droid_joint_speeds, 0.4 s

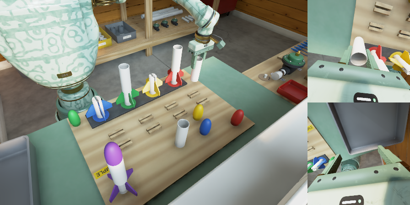R joints 115 51 -101 106 -114 108 -161, 478 -254 249, 0 0 -100, 0 -100 0, 110. L joints 117 100 -118 102 115 -98 41, 332 569 126, 0 0 -100, 14 -99 0, 39. Torso joints 305. Base. Camera 910 68 620, -63 30 -71, 43 90 1

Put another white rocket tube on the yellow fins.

[0.00, 0.00, 0.00, 0.00, 0.00, 0.00, 0.00, 0.00, 0.00, 0.02, 0.14, 0.03, 0.10, -0.18, 0.09, 1.00, 0.000, 0.000, 0.000, 0.000]
